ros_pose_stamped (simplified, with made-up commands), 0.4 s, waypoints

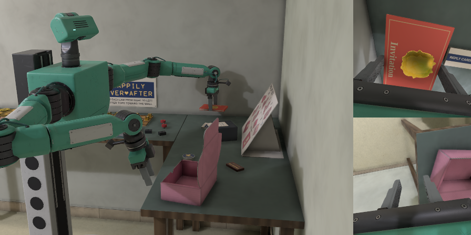R 478 -337 149, 24 20 -95, -15 97 17, 44. L 525 813 86, 2 0 -100, -12 -99 0, 104. Base. Camera 843 -1487 714, -22 93 -29, 97 23 -1
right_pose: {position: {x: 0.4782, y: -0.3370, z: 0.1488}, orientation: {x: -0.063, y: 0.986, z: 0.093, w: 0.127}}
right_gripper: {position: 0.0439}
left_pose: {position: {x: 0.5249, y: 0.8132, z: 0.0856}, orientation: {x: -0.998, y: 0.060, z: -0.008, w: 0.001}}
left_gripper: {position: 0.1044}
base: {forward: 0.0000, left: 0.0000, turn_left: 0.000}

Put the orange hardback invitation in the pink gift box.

right_pose: {position: {x: 0.4786, y: -0.3372, z: 0.1485}, orientation: {x: -0.063, y: 0.985, z: 0.093, w: 0.128}}
left_pose: {position: {x: 0.5251, y: 0.8131, z: 0.1068}, orientation: {x: -0.998, y: 0.061, z: -0.006, w: 0.001}}
left_gripper: {position: 0.0966}
base: {forward: -0.0002, left: -0.0002, turn_left: 0.000}
